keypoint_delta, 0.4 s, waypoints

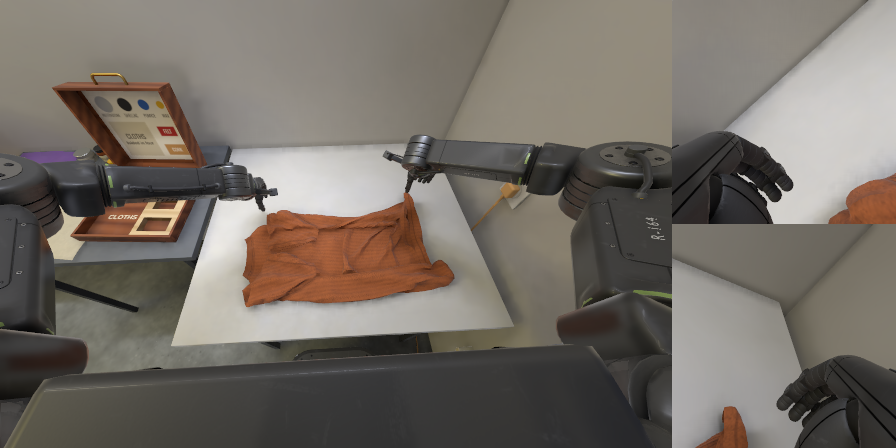R 238 509 489, -1 100 -1, 63 1 78, 50, tips 13 8 105, 18 71 105, 3 71 105, -10 71 102, -22 70 93. L -223 535 439, 0 100 -1, 12 -1 -99, 40, tips 12 -13 104, 17 -66 105, 4 -66 105, -11 -66 102, -23 -68 92. Base. Head -3 56. Camera 1428, 0 83 55, 100 0 0

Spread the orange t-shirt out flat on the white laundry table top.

R525547547476500527526499474t500500500i500500500m500500500r500500500l500503499 L493535521509496484496503490t500501500i500501501m500500500r500500500 B500500500
